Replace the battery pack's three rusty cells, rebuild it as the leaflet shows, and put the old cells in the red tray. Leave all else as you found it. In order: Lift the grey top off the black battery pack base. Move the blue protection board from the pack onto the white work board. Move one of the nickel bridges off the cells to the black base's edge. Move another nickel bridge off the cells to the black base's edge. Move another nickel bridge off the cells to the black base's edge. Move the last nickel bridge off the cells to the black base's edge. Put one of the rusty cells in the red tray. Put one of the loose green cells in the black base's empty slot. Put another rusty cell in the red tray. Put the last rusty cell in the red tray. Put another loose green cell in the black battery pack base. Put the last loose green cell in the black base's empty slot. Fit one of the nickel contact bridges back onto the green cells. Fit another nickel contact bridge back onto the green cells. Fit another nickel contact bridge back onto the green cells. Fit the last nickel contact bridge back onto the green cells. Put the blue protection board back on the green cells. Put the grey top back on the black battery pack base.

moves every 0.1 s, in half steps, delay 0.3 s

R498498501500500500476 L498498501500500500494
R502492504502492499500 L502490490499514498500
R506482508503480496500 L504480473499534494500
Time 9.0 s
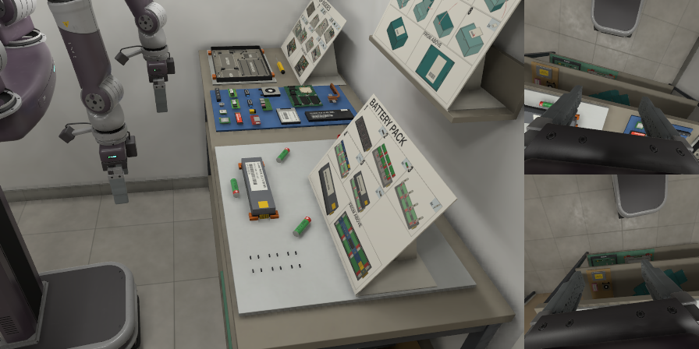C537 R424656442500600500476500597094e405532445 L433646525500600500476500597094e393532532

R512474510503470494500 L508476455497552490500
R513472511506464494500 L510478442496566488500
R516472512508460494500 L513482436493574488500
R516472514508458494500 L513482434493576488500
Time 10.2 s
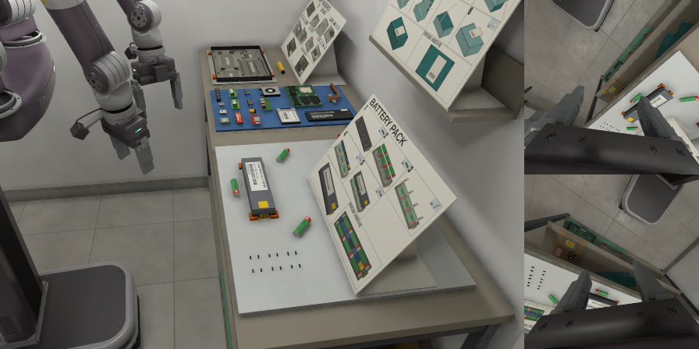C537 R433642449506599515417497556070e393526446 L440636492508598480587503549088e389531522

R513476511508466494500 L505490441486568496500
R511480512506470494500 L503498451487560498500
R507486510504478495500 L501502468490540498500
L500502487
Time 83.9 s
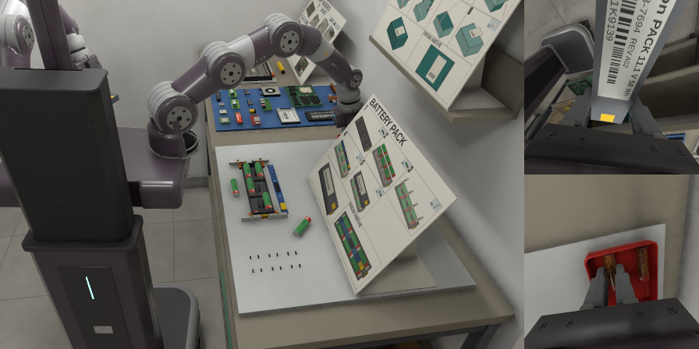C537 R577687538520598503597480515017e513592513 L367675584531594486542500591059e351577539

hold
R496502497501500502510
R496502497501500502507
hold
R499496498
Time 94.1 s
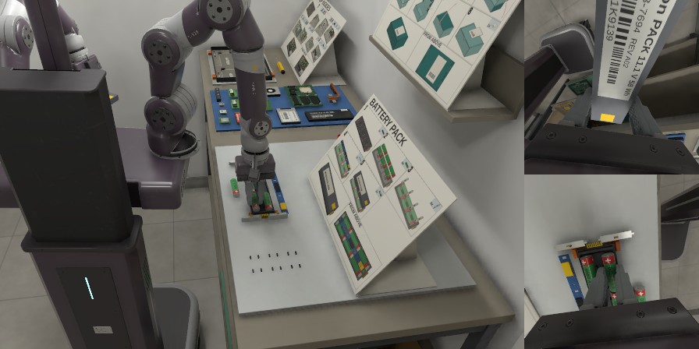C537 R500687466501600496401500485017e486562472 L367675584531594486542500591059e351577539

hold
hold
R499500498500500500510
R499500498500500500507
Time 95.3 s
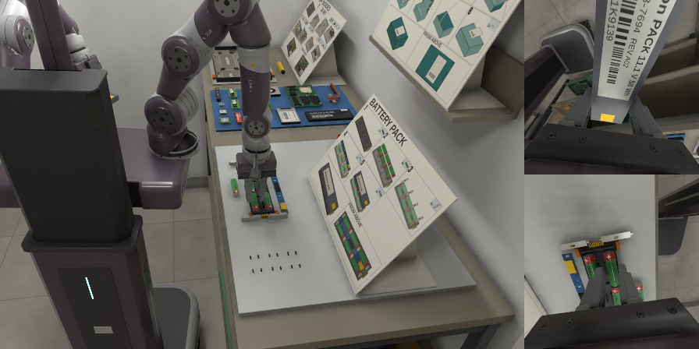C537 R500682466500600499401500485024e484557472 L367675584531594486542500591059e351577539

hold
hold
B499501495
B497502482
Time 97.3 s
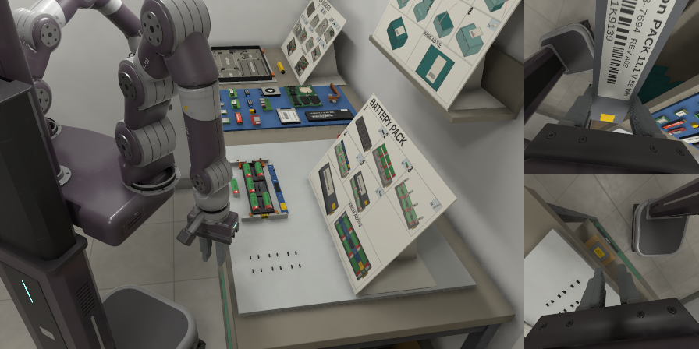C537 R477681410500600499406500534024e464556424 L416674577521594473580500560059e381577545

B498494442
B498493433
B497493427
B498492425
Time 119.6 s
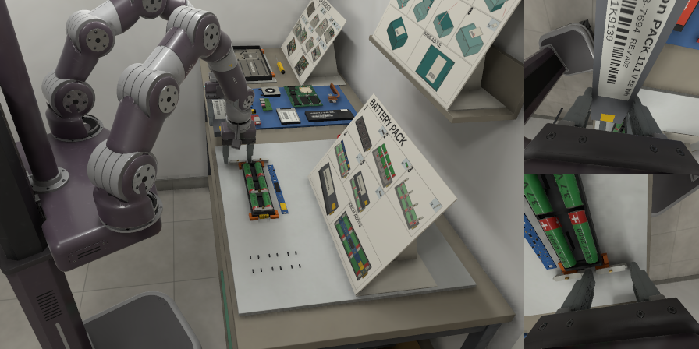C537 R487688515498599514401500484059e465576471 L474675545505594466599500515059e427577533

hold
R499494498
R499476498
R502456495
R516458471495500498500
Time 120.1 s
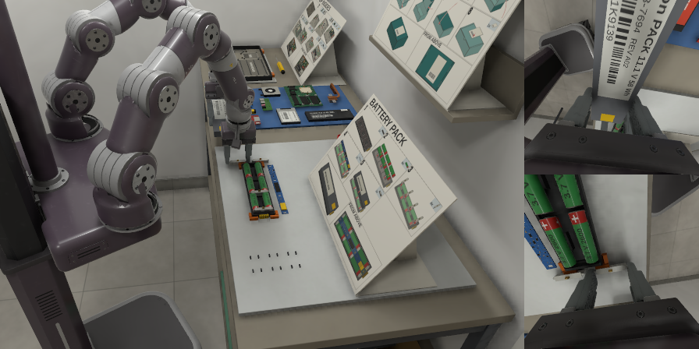C537 R487688515498599514401500484051e465576471 L474675545505594466599500515059e427577533

R533472444488500499500
R545488424486500499500
R551498418483500498500
R543508432485500497500
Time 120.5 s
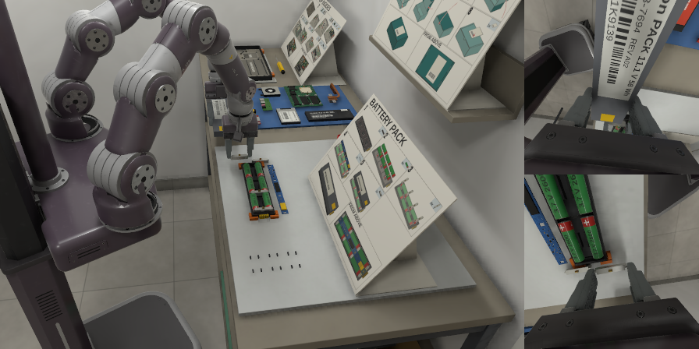C537 R491680510498599511401500484051e465571466 L474675545505594466599500515059e427577533

R530512450487500498500
R514508472
hold
R499500498499500498500
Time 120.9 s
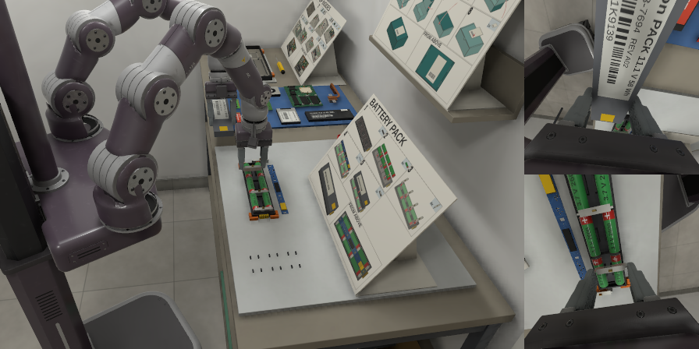C537 R500681496499600501401499484051e469571462 L474675545505594466599500515059e427577533

hold
R499498498
R499498498
R499500498
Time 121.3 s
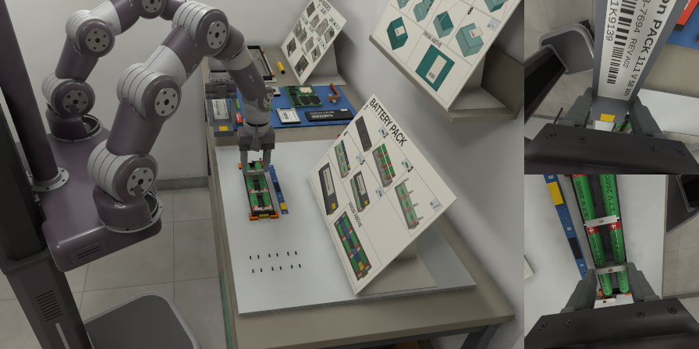C537 R500682495500600500401500484051e470571462 L474675545505594466599500515059e427577533

R499504498
R499508498
R499512498
R499516498
R499518498
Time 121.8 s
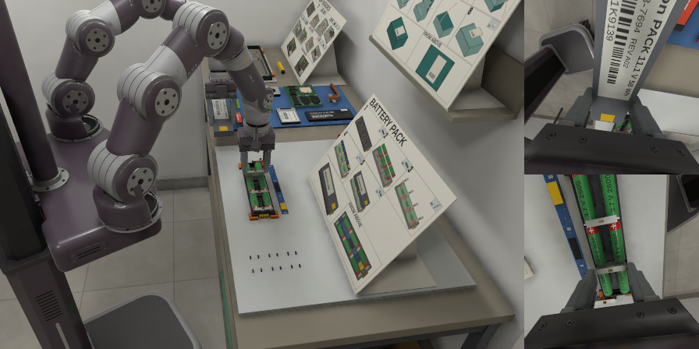C537 R501683495500600500401500484051e470572462 L474675545505594466599500515059e427577533

R499512498
R499504498
hold
hold
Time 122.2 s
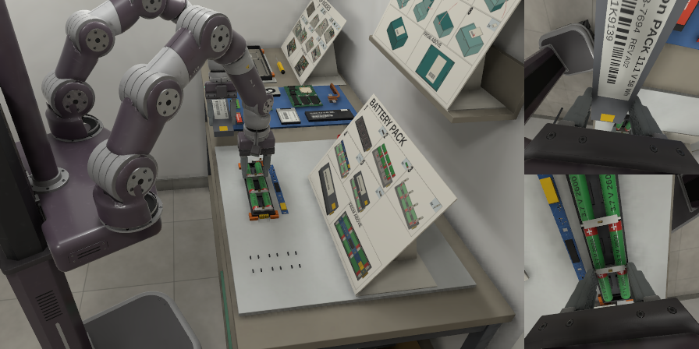C537 R501686495500600500401500484051e471574463 L474675545505594466599500515059e427577533

R499500498500500500510
R499500498500500500508
hold
hold
R499490498
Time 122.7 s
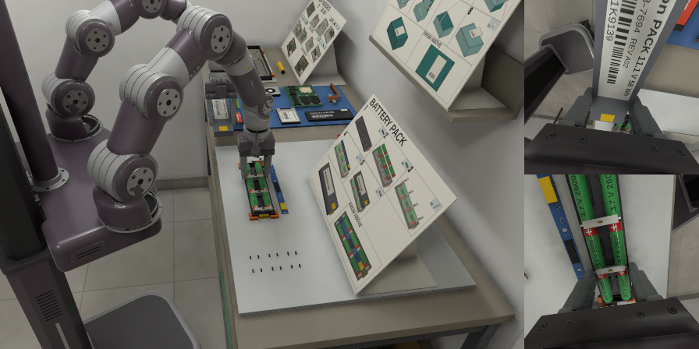C537 R501687495500600500401500484059e472574463 L474675545505594466599500515059e427577533

R499478498
R501468515502500499500
R506466545507500501500
R512476573513500502500
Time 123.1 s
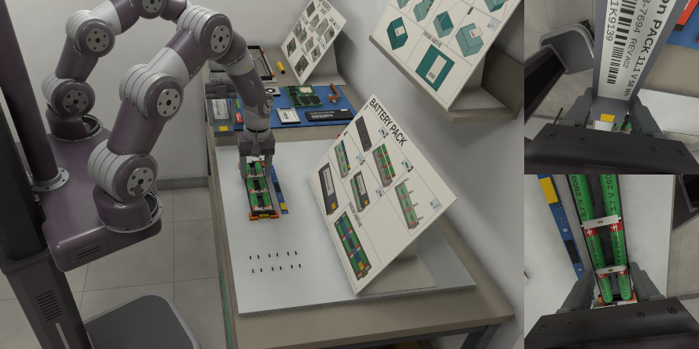C537 R501685495500600500401500484059e471573463 L474675545505594466599500515059e427577533

R517492591515500503500
R514508586515500503500
R510518565513500502500
R505518536509500500500
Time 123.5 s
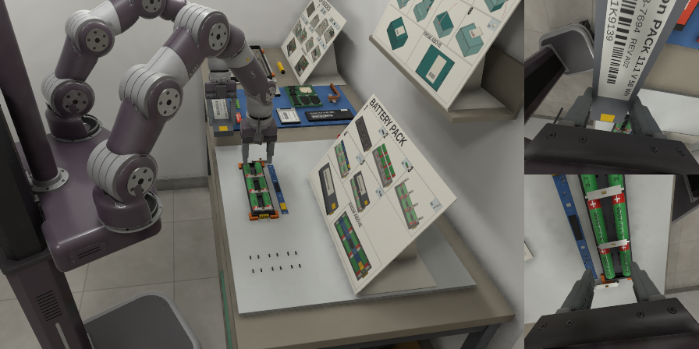C537 R503680508499600507401500485059e471575466 L474675545505594466599500515059e427577533

R503510514
R499502503
hold
hold
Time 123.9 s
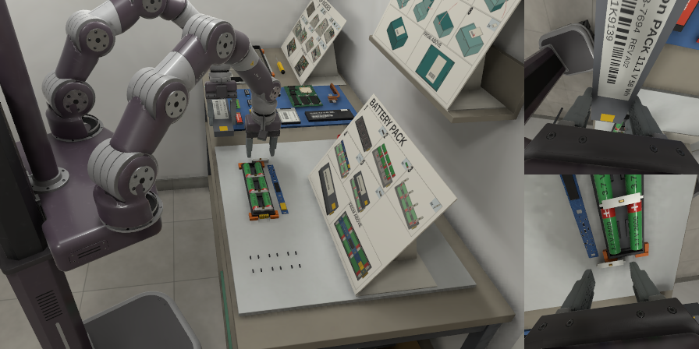C537 R505684517498599512401500485059e473580470 L474675545505594466599500515059e427577533

R498514496
R498528496
R498524496
R499508498502500499500
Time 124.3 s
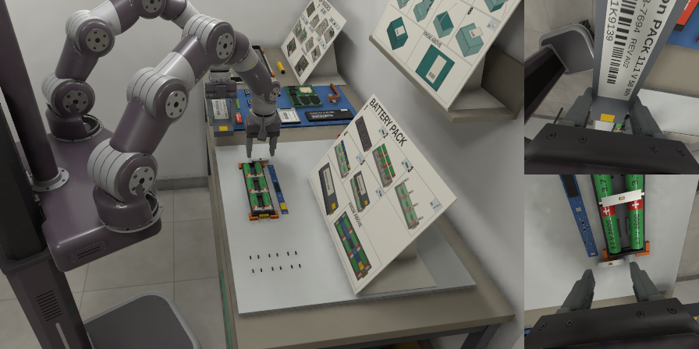C537 R505685517498599513401500485059e473580470 L474675545505594466599500515059e427577533

hold
hold
hold
R500498500500500500488
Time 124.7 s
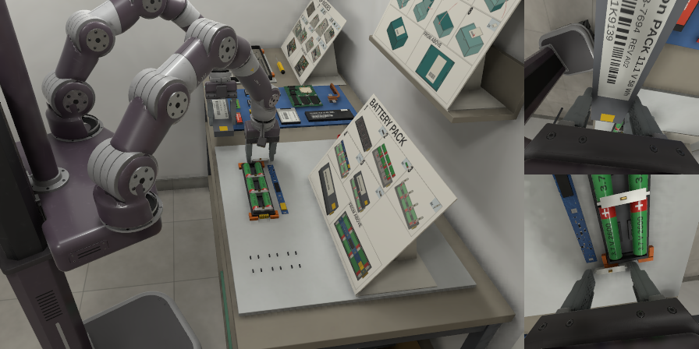C537 R504688517498599513401500484059e474582471 L474675545505594466599500515059e427577533

hold
hold
hold
R499486498
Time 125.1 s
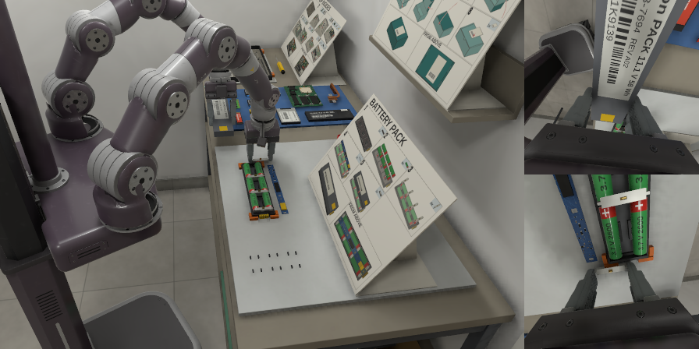C537 R504688517498599513401500485051e474582471 L474675545505594466599500515059e427577533

R497464499
R489456492496500500500
R474468477486500499500
R468486470481500499500
R469502471483500498500
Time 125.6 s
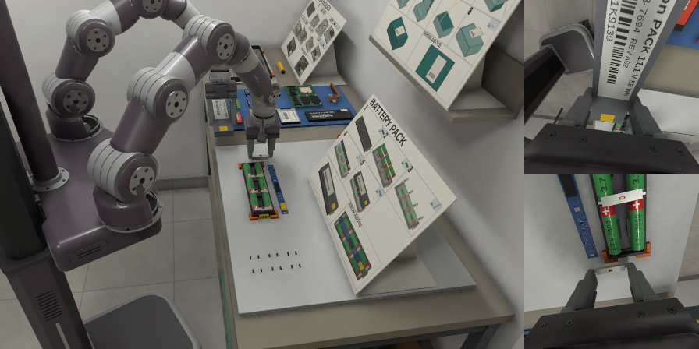C537 R504682517499599513401501485051e472579469 L474675545505594466599500515059e427577533

R480508479486500499500
R490504490
hold
hold
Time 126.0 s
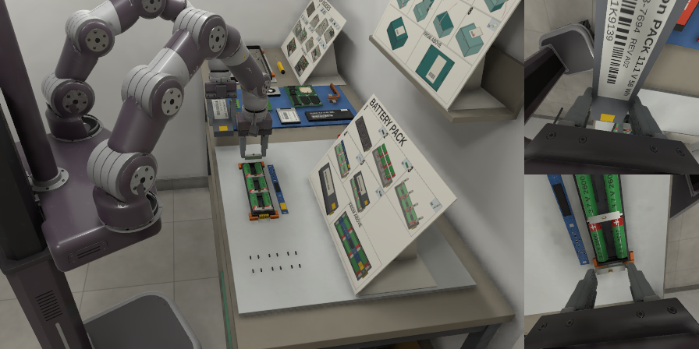C537 R498682512500600501401500485051e468577470 L474675545505594466599500515059e427577533

hold
R499500498
R500504496
R500508496
R499512498
R499516498
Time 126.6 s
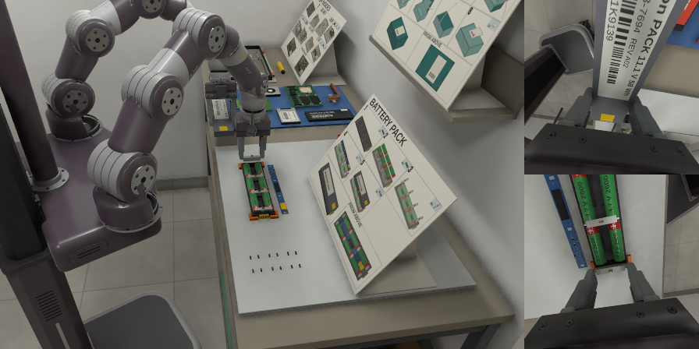C537 R498682512500600500401500485051e468577470 L474675545505594466599500515059e427577533

R499518498
R499512498
hold
hold
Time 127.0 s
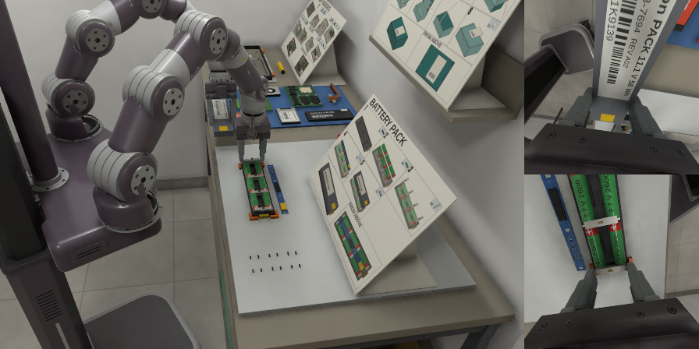C537 R498685511500600500401500485051e469579472 L474675545505594466599500515059e427577533

R498498496500500500510
R499498498500500500508
hold
hold
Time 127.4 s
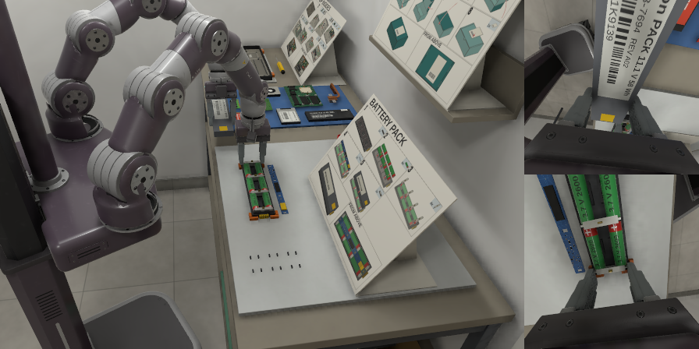C537 R498686511500600500401500485061e469579472 L474675545505594466599500515059e427577533

R498496496
R498486496
R502472495500500500471
R516464478
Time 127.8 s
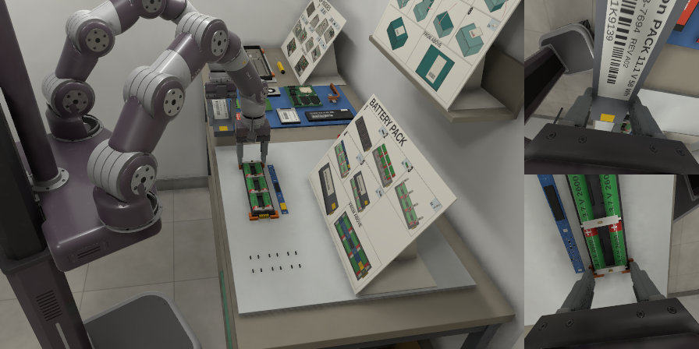C537 R498686511500600500401500485059e469579472 L474675545505594466599500515059e427577533

R533464455
R547478434
R554490423
R557498420
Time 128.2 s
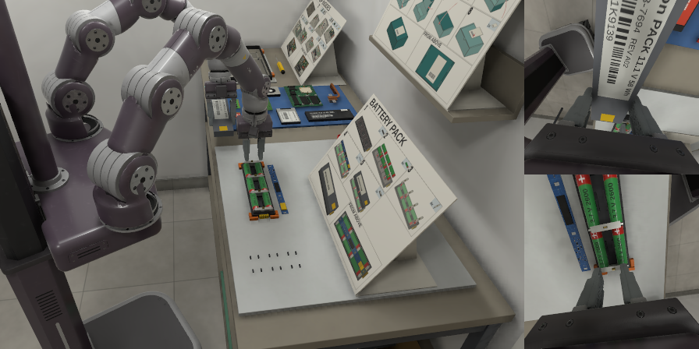C537 R501680507500600500401500485030e469575467 L474675545505594466599500515059e427577533

R554504423
R542514439
R528520460
R512516480
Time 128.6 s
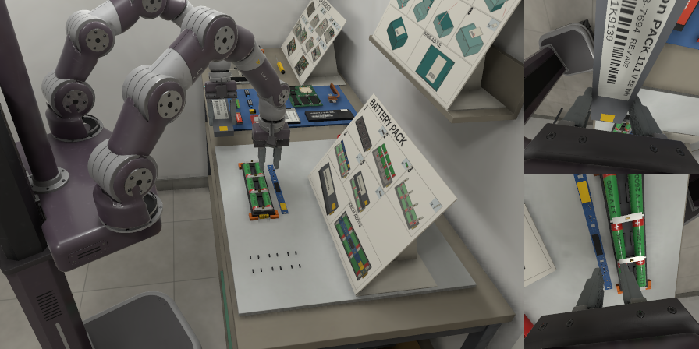C537 R513679491500600500401500485030e476573459 L474675545505594466599500515059e427577533

R502506492
hold
hold
R497510499
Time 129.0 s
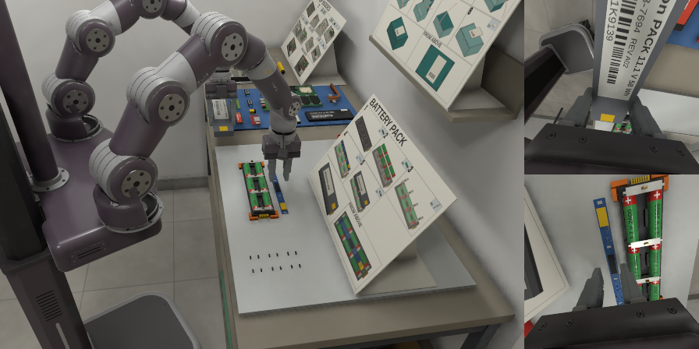C537 R517683486500600500401500485030e479575457 L474675545505594466599500515059e427577533

R497524499
R497530499
R497528499502500499500
R497524499
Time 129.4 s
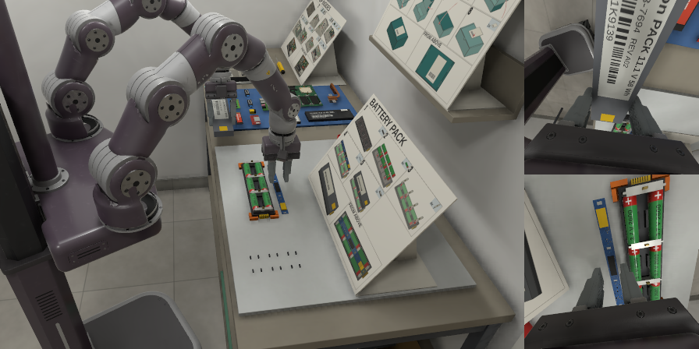C537 R517685486500600500401500485030e480576458 L474675545505594466599500515059e427577533

R497518499
R497508499
R499502498
hold
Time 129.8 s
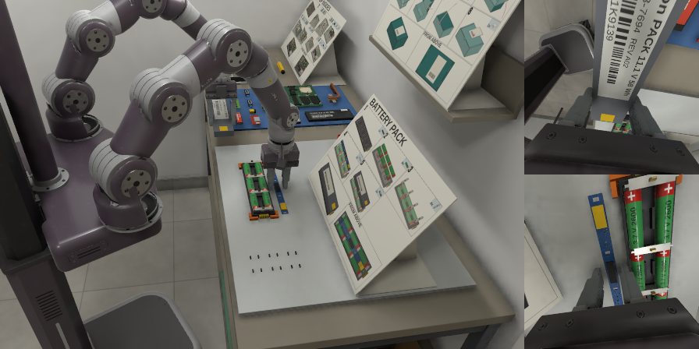C537 R516691486500600500401500485030e481579459 L474675545505594466599500515059e427577533

R499502498500498500482
hold
R499502498500500500500
hold
R499500498
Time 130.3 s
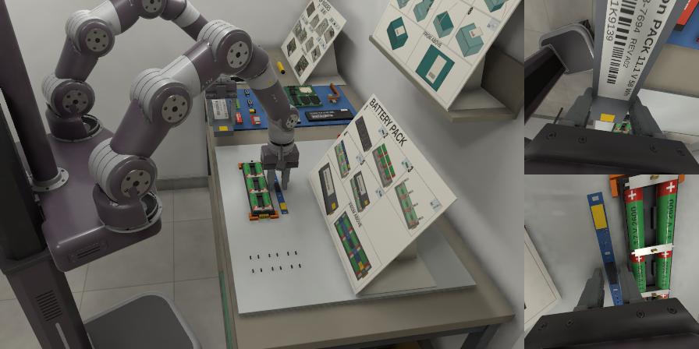C537 R516691486500600500401500484017e481579459 L474675545505594466599500515059e427577533

R499488498
R499476498
R497462499
R492458498
R462464493
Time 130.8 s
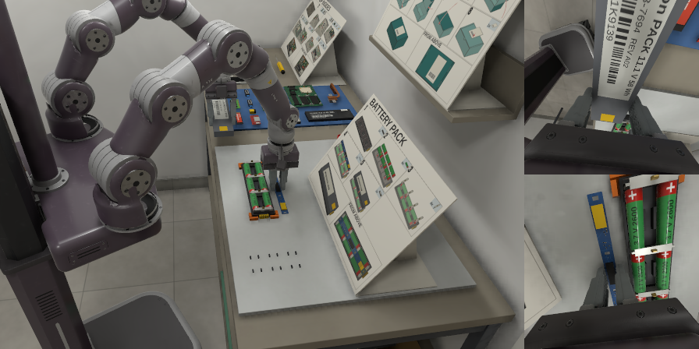C537 R517689486500600500401500484017e481578458 L474675545505594466599500515059e427577533

R434478487500502500500
R428494489
R442504490
R467504493
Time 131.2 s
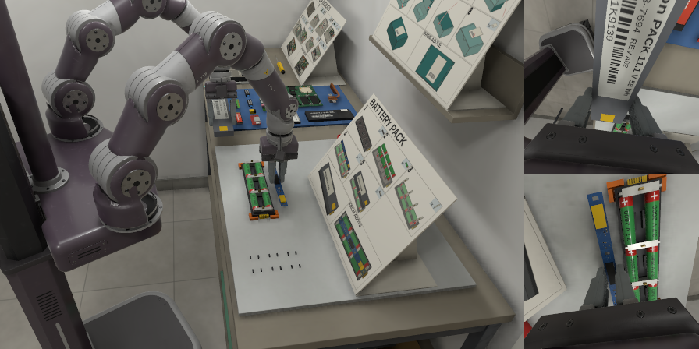C537 R512682485501600500401501484017e474571456 L474675545505594466599500515059e427577533

hold
hold
hold
R498502501
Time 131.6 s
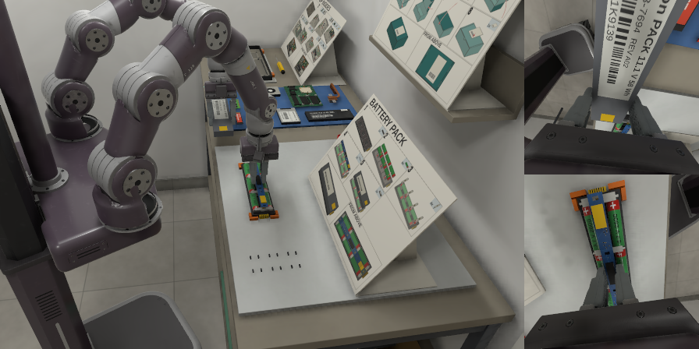C537 R502683484501600500401501485017e471569456 L474675545505594466599500515059e427577533

R498504501
R500506500
R499508498
R499508498
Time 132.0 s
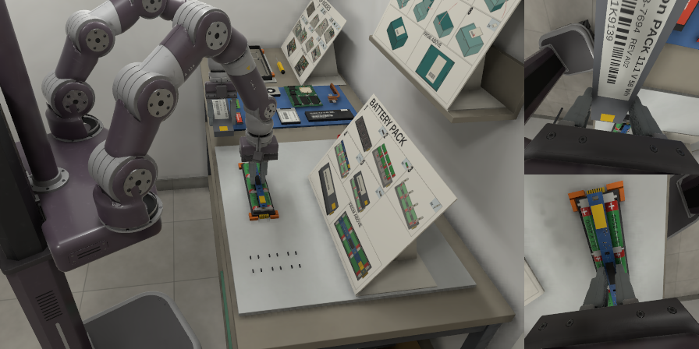C537 R502683484500600500401500485017e471570456 L474675545505594466599500515059e427577533

R499506498
hold
hold
R497500499500500500511
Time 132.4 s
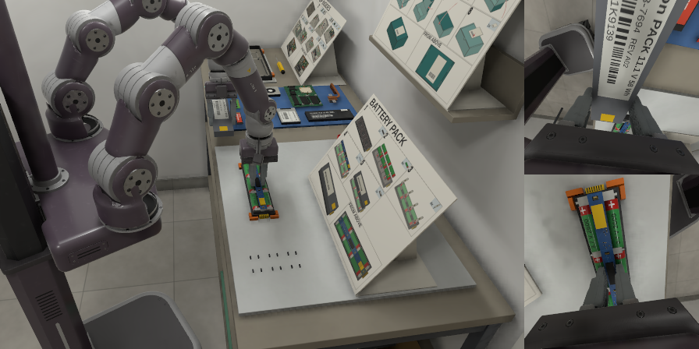C537 R502685484500600500401500485017e472571457 L474675545505594466599500515059e427577533

hold
hold
hold
R499496498
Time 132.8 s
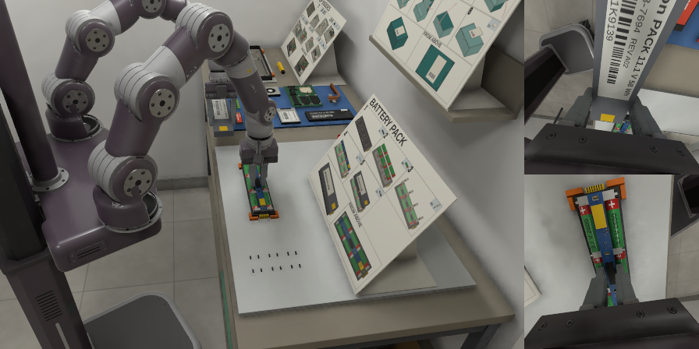C537 R502685484500600500401500485028e472571457 L474675545505594466599500515059e427577533

R499486498
R499472494500500500540e495494496 L500494496e505492502
R502462474505500502540 L506480481
R506460452512500501540 L512468459
R511472426517500502513 L526474430
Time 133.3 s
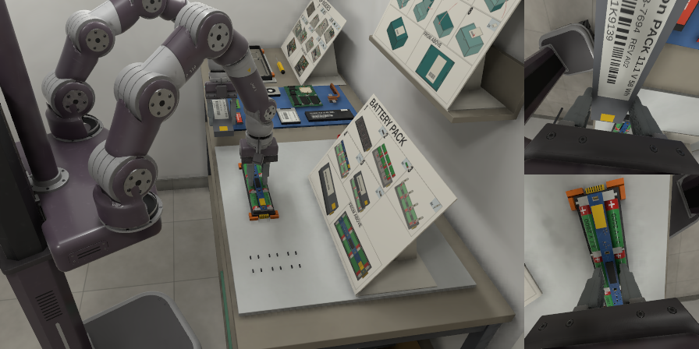C537 R502683484500600500401500485036e471569456 L474674545505594466599500515059e428576533

R513484414518500504500 L535488404
R515492408520500503500 L541502394
R513494409520500503500 L541506394
R513496409519500501500 L541506394
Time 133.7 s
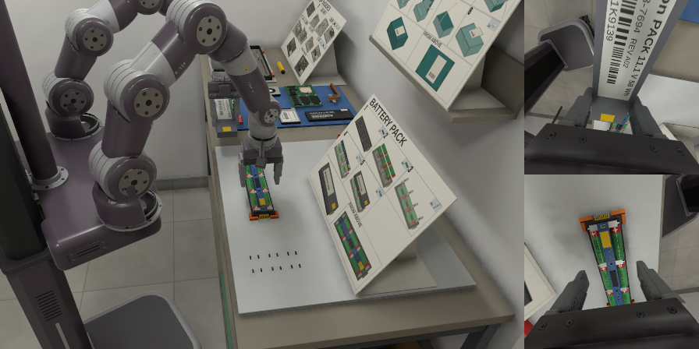C537 R504677471498599511401500485080e470563443 L479670532505594467599500515059e429572525

R511500415517500502500 L541506394
R508512434513500502500 L540508392
R505520459508500502500 L541508394
R500516479 L542506396
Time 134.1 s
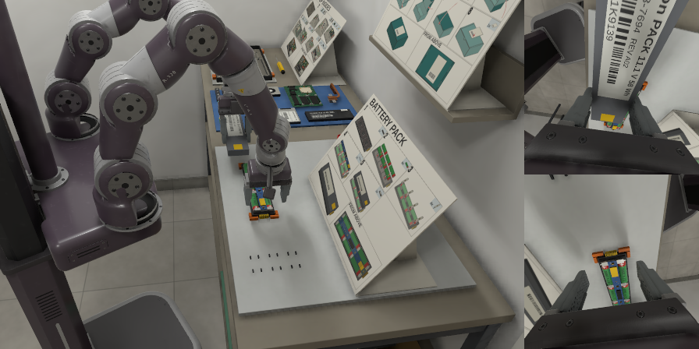C537 R507676452496597526401500485080e472562429 L488672510505594467599500515059e434573514

R499506494 L540508397
L539510395
L538516401
R497498499 L529528423
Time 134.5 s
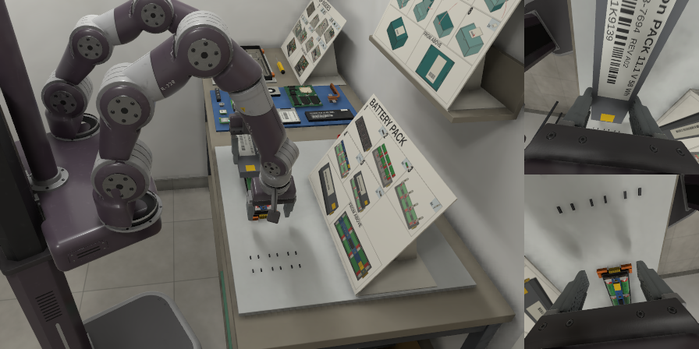C537 R508679447495595530401500485080e475565426 L497674488505594467599500515059e440577503

L519536451
L508526477
hold
L496500502
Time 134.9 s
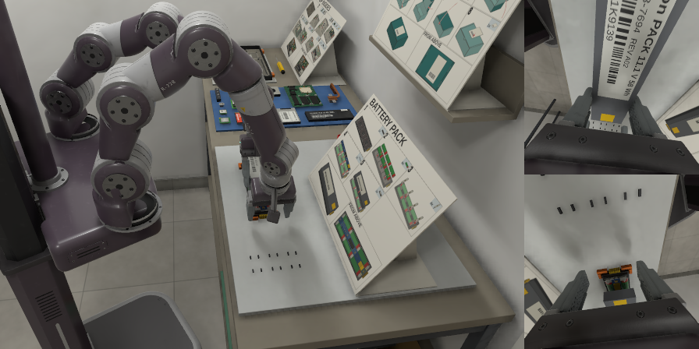C537 R508679446495595529401500485080e475565426 L504679472505594466599500515059e445584495

hold
hold
hold
R496498502
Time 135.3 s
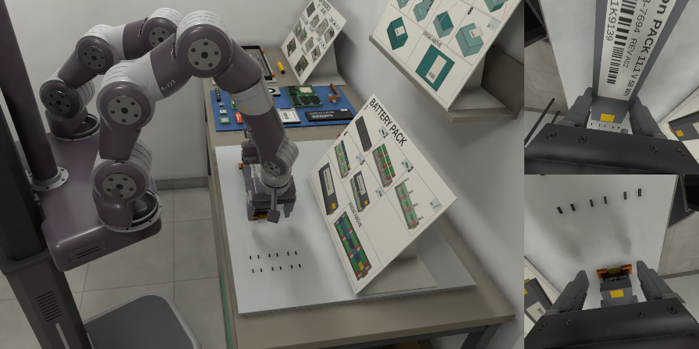C537 R508679446495596529401500485080e475565426 L504681471505594466599500515059e446585494

L496498502
R496498502
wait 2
L496500500
L496504500
